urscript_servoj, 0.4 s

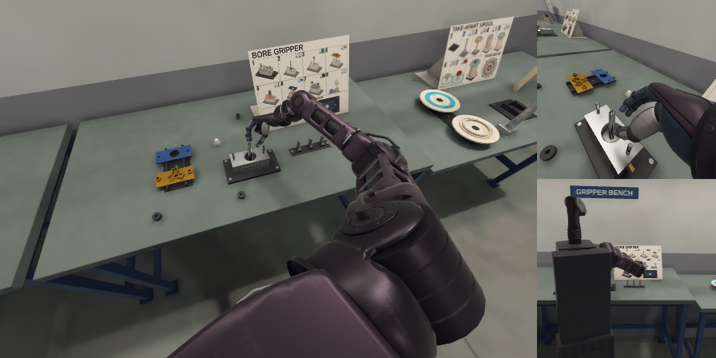R joints 29 53 -22 76 95 -59 -8, 529 -297 122, -7 55 -83, 98 18 4, 24, tips 13 21 105, 20 57 105, 6 58 106, -9 34 55, -18 33 50. Torso joints 759. Base. Camera 108 -46 618, 45 -33 -83, -60 -80 0
servoj([0.4991, 0.9315, -0.3853, 1.3346, 1.6577, -1.0252, -0.1425])
rq_move(178)
set_thumb([0.013, 0.021, 0.105])
set_index([0.020, 0.057, 0.105])
set_middle([0.006, 0.058, 0.106])
set_ring([-0.009, 0.034, 0.055])
set_little([-0.018, 0.033, 0.050])
set_torso([0.759])
set_base([0.000, 0.000, 0.0000])

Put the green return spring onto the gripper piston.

servoj([0.5442, 0.9757, -0.4113, 1.3533, 1.6876, -1.0453, -0.1099])
rq_move(177)
set_thumb([0.013, 0.021, 0.104])
set_little([-0.017, 0.033, 0.050])
